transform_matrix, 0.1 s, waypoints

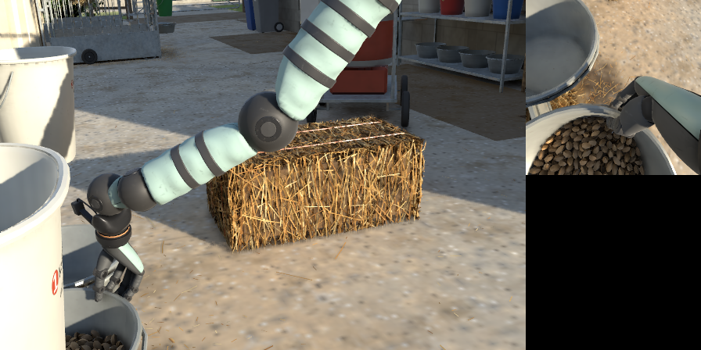R 564 62 457, 40 38 -83, -29 -81 -51, 4, tips 14 41 123, 21 58 127, 5 62 128, -12 65 122, -31 59 110. Base. Camera 2 903 1037, 24 -91 -34, -97 -24 -4
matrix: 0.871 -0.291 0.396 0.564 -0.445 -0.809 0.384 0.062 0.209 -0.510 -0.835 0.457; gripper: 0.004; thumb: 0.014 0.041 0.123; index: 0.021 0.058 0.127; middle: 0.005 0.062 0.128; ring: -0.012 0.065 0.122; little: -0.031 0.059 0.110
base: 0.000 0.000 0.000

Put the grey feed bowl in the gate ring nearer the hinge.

matrix: 0.872 -0.293 0.392 0.567 -0.423 -0.854 0.304 0.068 0.246 -0.431 -0.868 0.452; gripper: 0.000; thumb: 0.015 0.041 0.124; index: 0.021 0.053 0.125; middle: 0.005 0.054 0.126; ring: -0.012 0.064 0.122; little: -0.029 0.054 0.109
base: 0.000 0.001 0.000
